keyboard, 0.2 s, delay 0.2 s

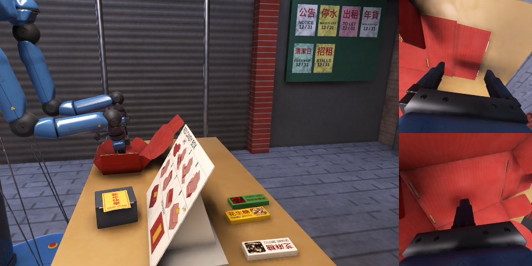R -352 458 1266, 5 92 39, -25 -37 90, 0. L -410 443 1531, 15 99 -4, -21 7 98, 94. Base. Camera 502, 0 26 97, 100 -1 0

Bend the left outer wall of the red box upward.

R> f6 w1 L> f8 j1
